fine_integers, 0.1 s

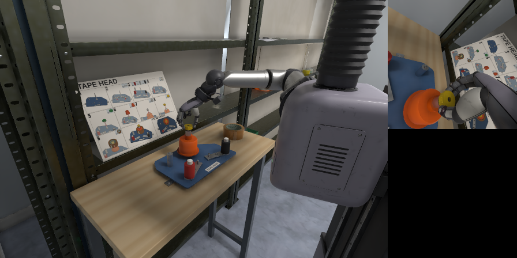R 434 -248 1046, -1 -1 -100, 91 41 -1, 25, tips 12 20 104, 20 58 105, 5 58 105, -8 37 47. Base. Camera 148 439 1370, 33 -85 -41, -93 -37 2
43399,-24805,104578,-17070,-26317,225,2515,1179,2042,10420,1997,5801,10547,497,5832,10535,-842,3663,4651,0,0,0

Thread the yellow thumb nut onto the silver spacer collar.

43428,-24844,104556,-24280,-19949,91,1033,1351,3363,10084,1879,4992,10351,478,4873,10244,-841,3666,4643,-13,-6,-2
